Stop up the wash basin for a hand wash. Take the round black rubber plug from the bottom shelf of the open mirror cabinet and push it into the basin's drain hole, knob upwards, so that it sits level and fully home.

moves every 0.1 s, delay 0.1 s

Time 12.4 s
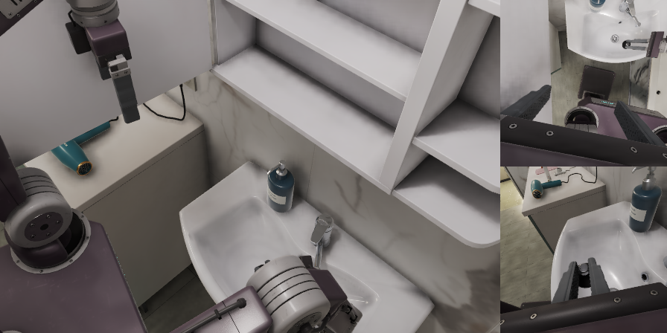C551 R509750376452558566581500559018e515656316 L447638396500600500549500413110e404601360

R500520500e500522500 L499521499e500521500
R499519499e500521500 L499520499e500521500
R499519499e500520500 L499519499e500521500
R500519499e500521500 L499519499e500521500
R499521499e500522500 L499521499e500521500
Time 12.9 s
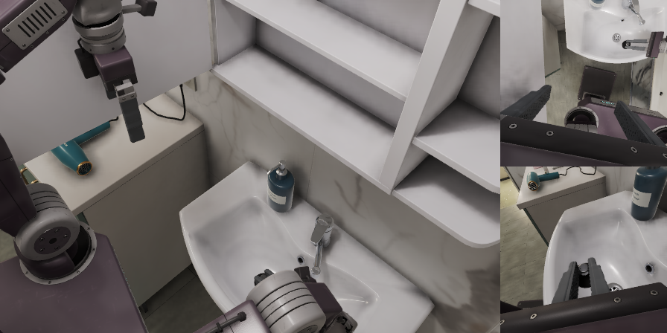C551 R509761376452558566581500559018e515667316 L447649396500600500549500413110e404612360

R499521499e500522500 L499521499e500521500
R499520500e500521500 L499520499e500521500
R500519500e500521500 L499520499e500521500
R500519500e500521500 L499520499e500521500
R499517499e499519500 L499517499e501521501
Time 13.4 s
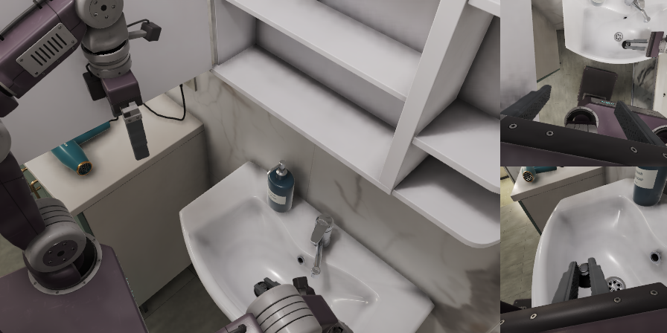C551 R509772376452558566581500559018e515678316 L447660396500600500549500413110e404623360

R499513499e499514499 L499512499e503520502
R499507499 L498507499e502513502
L499503500
hold
hold
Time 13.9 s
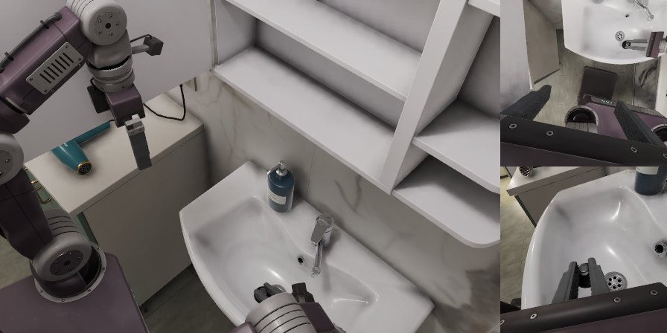C551 R509777376452558566581500559018e514682316 L447665396500600500549500413110e405629361

hold
R503509503
R506519507
R509526512 L499500499
R513528515500500500500
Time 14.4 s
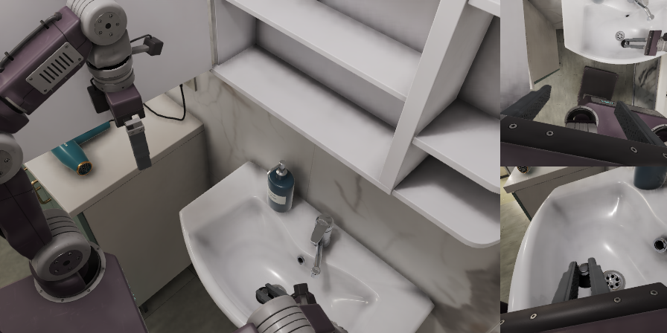C551 R512784379452558566580500559018e515690317 L447665396500600500549500413110e405629361

R515528517
R515527517
R512522514
R509518510
R505513505
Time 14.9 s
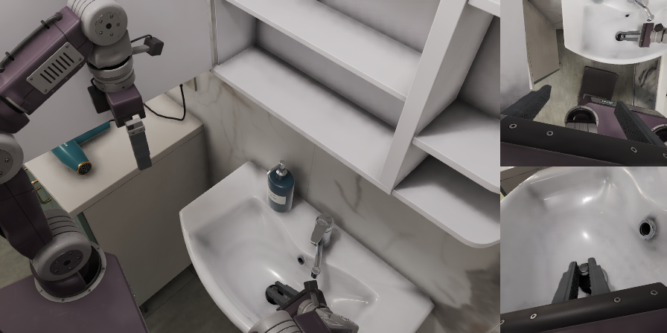C551 R518797387451558565580500560018e514711319 L447665396500600500549500413110e405629361

R502510502
R501508500
R500508500
R500508500
R499509499
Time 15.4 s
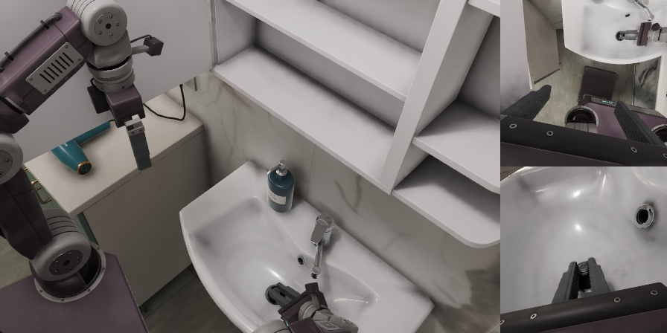C551 R519801388451557566580500559018e513718318 L447665396500600500549500413110e405629361

R499512499
R499514499
R499515499
hold
hold
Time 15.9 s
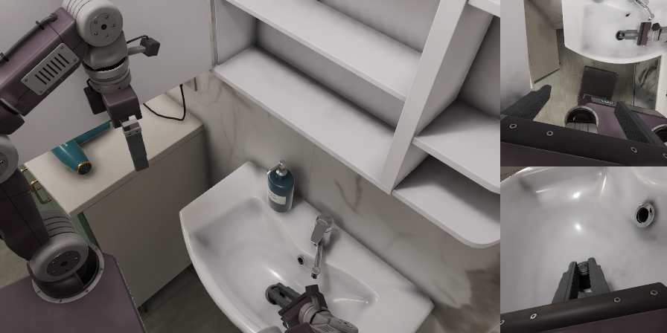C551 R519801388451556567580499560018e512722317 L446665395500600500549500413110e405629361

hold
R499509499
R499504499497501500500
R499501499
R499499499
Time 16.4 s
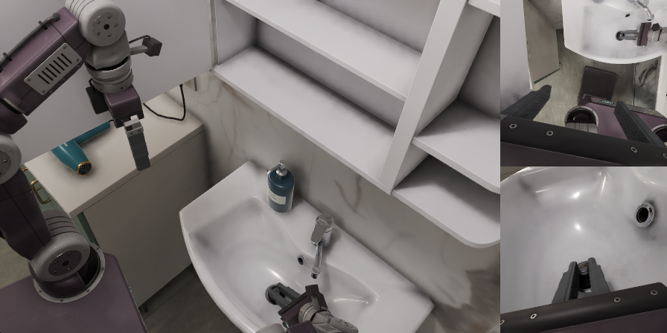C551 R519801388451557567581500559018e513719318 L447665396500600500549500413110e405629361

hold
hold
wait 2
R499501499
R499502499500500500524
hold
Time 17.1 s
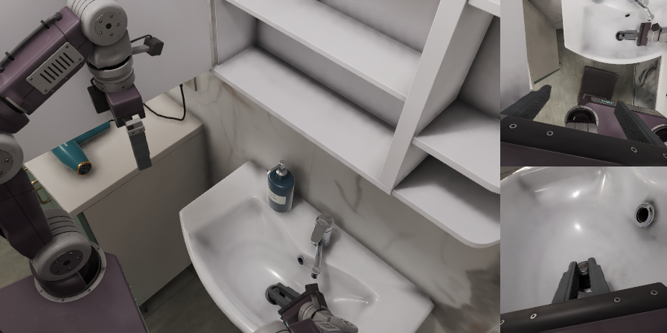C551 R519801388451557566581500559018e513718318 L447665396500600500549500413110e405629361

hold
hold
R500498499
R499489494499500500500
R498478487499500499538
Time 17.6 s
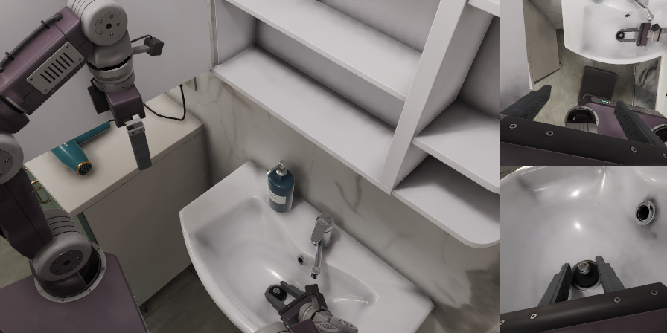C551 R519800387451557566581500559042e514716318 L447665396500600500549500413110e405629361

R497468479499500499500
R495462472498500499500
R495458471
R496457473499499500500
R498459478499499500500
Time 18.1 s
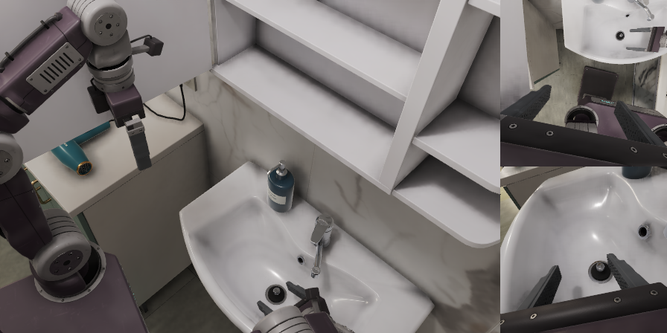C551 R518781374453560565581500558080e517688313 L447665396500600500549500413110e405629361

R499462483
R500469489499499500500
R501478494
R501488497
R500495499
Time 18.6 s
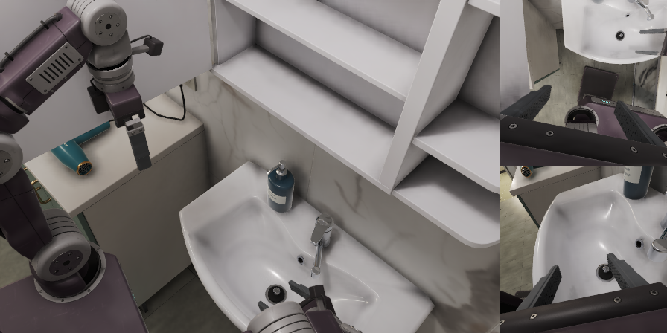C551 R518767369453561564581500559080e515675309 L447665396500600500549500413110e405629361

hold
hold
hold
hold
hold
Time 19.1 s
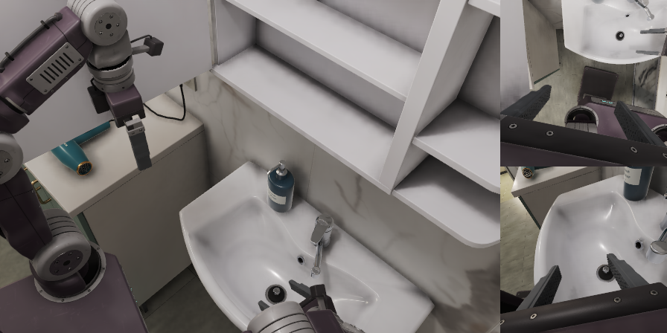C551 R518767369453561564581501559080e515675309 L447665396500600500549500413110e405629361

hold
hold
hold
hold
hold
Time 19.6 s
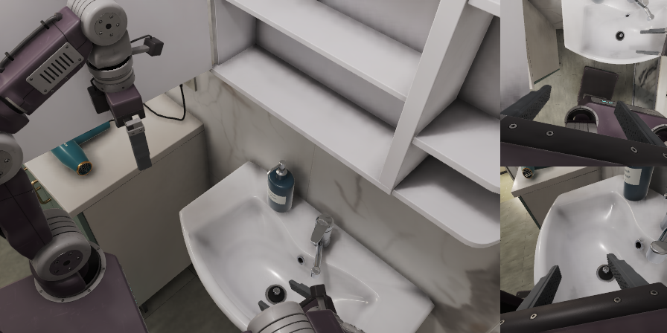C551 R518767369453561564581500559080e515675309 L447665396500600500549500413110e405629361

done
